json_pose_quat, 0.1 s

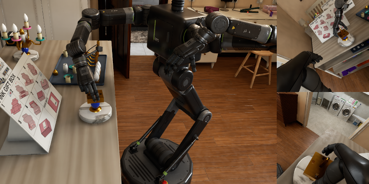R 478 43 983, -24 5 -97, 28 96 -2, 88, tips 15 -5 124, 23 98 125, 7 98 125, -10 41 65, -21 39 59. L 236 341 1184, 0 0 -100, -94 34 -1, 96, tips 15 12 123, 21 -106 124, 4 -106 125, -13 -107 122, -28 -104 102. Base. Camera 906 1029 1652, -48 -70 -52, -84 54 5
{"right": {"position": [0.478, 0.043, 0.983], "rotation": [0.125, -0.141, -0.982, -0.009], "gripper": 0.088, "thumb": [0.015, -0.005, 0.124], "index": [0.023, 0.098, 0.125], "middle": [0.007, 0.098, 0.125], "ring": [-0.010, 0.041, 0.065], "little": [-0.021, 0.039, 0.059]}, "left": {"position": [0.236, 0.341, 1.184], "rotation": [0.001, -0.577, 0.817, -0.002], "gripper": 0.096, "thumb": [0.015, 0.012, 0.123], "index": [0.021, -0.106, 0.124], "middle": [0.004, -0.106, 0.125], "ring": [-0.013, -0.107, 0.122], "little": [-0.028, -0.104, 0.102]}, "base": [0.000, 0.000, 0.000]}

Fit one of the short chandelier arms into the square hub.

{"right": {"position": [0.478, 0.038, 1.014], "rotation": [0.125, -0.154, -0.980, -0.010], "gripper": 0.089, "thumb": [0.015, -0.005, 0.125], "index": [0.023, 0.099, 0.126], "ring": [-0.010, 0.040, 0.065]}}
